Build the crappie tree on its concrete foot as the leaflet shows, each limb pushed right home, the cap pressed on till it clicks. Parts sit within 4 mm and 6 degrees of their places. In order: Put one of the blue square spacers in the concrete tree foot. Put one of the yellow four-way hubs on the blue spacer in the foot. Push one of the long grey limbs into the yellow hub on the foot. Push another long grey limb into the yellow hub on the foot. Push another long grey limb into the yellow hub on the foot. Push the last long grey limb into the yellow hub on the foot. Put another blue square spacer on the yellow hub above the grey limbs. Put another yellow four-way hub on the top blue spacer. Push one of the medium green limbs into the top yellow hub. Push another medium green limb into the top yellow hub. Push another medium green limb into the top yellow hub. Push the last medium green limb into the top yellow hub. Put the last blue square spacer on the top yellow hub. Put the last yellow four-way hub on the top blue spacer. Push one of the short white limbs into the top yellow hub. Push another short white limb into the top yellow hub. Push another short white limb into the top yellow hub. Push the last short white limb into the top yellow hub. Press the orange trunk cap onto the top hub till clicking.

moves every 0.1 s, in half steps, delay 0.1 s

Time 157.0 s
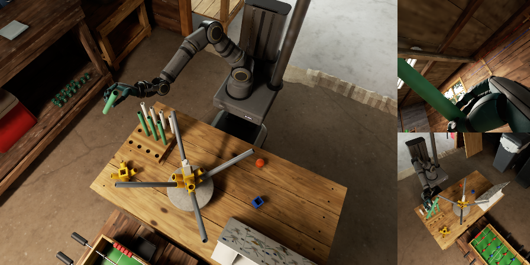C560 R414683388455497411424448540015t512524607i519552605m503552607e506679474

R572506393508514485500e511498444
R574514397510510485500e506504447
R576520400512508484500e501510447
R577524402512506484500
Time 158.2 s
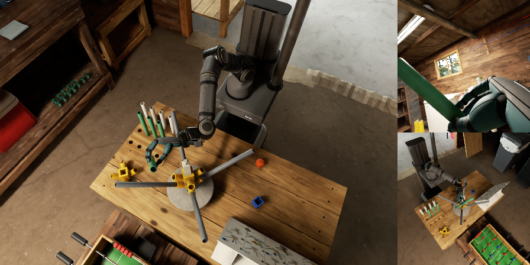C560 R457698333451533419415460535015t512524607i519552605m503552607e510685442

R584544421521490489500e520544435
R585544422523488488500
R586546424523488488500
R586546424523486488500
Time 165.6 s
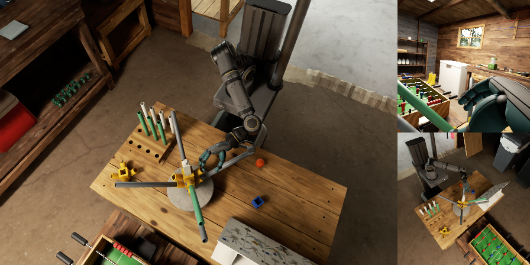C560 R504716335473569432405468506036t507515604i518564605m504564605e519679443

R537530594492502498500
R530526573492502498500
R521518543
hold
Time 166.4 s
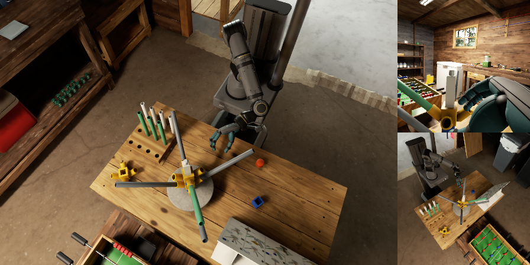C560 R514721358472565429405469509036t507515604i518564605m504564605e529669459

hold
hold
hold
R497502499
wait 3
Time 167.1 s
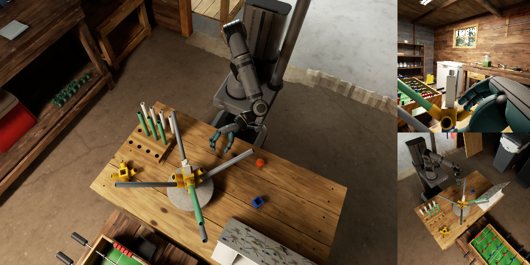C560 R514722358472565429405469509036t507515604i518564605m504564605e529669458

hold
B500492500
B501478500
B502463500
B502451500
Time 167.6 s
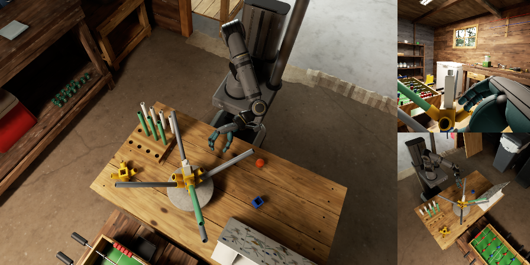C560 R511722359472565429405469509036t507515604i518564605m504564605e525669460

B502445500
B503444500
B503448500
B502457500
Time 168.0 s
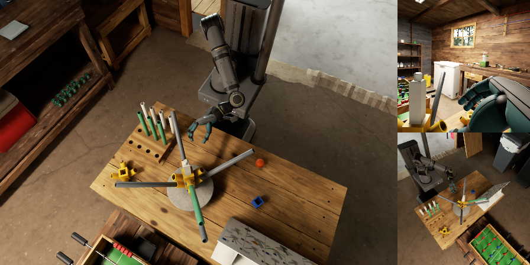C560 R492722369472565429405469509036t507515604i518564605m504564605e505669470

B501470500
B500485500
hold
hold
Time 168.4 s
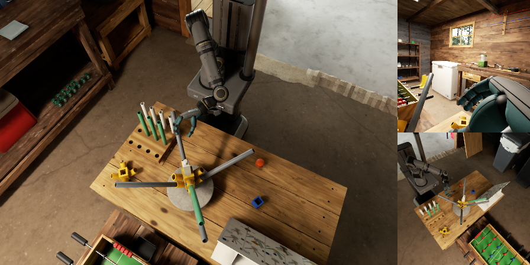C560 R477722376472565429405469509036t507515604i518564605m504564605e493669476

hold
hold
hold
hold
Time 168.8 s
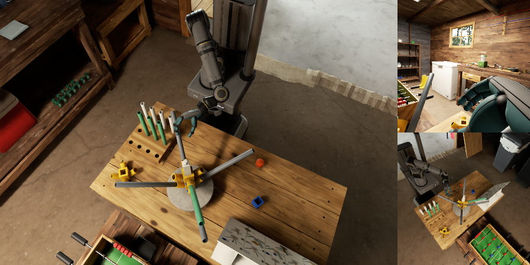C560 R478722376472565429405469509036t507515604i518564605m504564605e493669476

R475486495496498500500
R448472492490496498500
R418458492485494497500e494494540
R401448494482490496500e477500546
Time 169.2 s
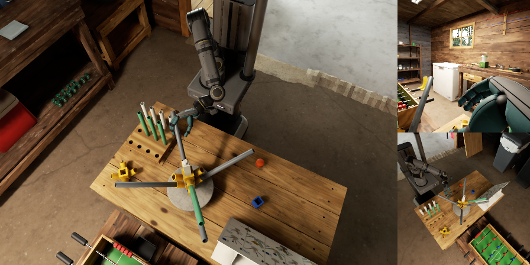C560 R472719375473562427405470509036t507515604i518564605m504564605e493669478

R389444501480486497500e455508556
R380444510478482498500
R379448524477480499500
R378452538475476500500
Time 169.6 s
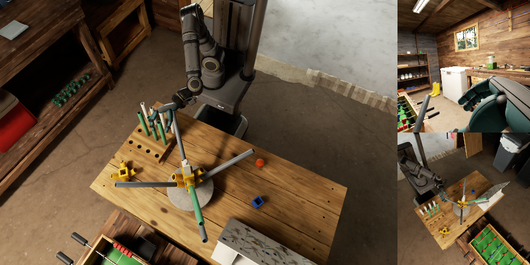C560 R456710375480555419404472505036t507515604i518564605m504564605e486670488

R383462556476472502500
R388474571476466502500
R398492584479462502500
R408508595482460501500
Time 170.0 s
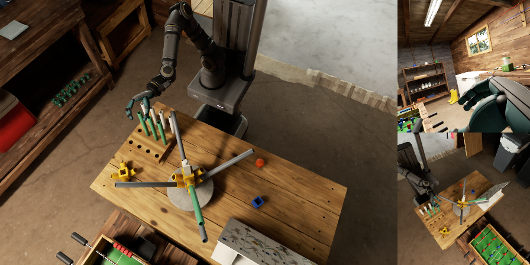C560 R433702385498541409405472490036t507515604i518564605m503564605e473678505

R421528599486458499500
R434544597487456498500
R446564590491454496500
R456578583494454494500
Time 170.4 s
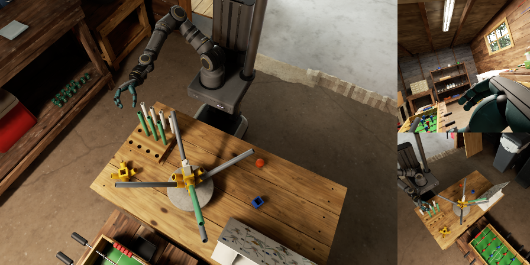C560 R420707403522532408410470468036t507515604i518564605m504564605e465697525

R466590573499454489500
R472600563501454486500
R476610549503456485500e471542484
R481616537505456484500e463544470
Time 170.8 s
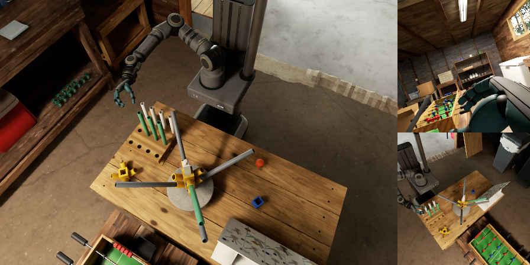C560 R415723416548529417421475445036t507515604i518564605m504564605e462712531

R486620525507458480500e457548457
R488624516511458478500
R491628505513460477500
R493630495513462477500
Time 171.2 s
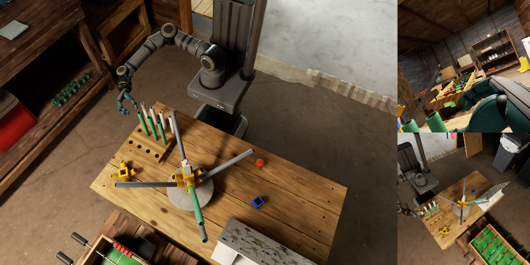C560 R413745422571524434435486425036t507515604i518564605m504564605e454721524

R500618487511468478500
R508598482511474483500
R524564478508484489500
R538534473
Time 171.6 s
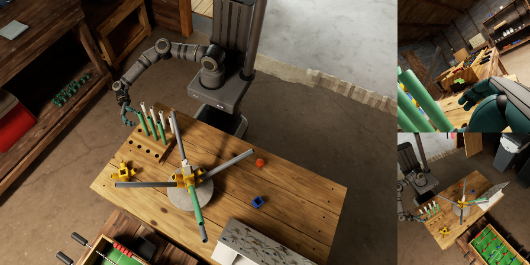C560 R414765420585518451450499413036t507515604i518564605m504564605e447732510

R547514473
R543508475
R530504484
hold
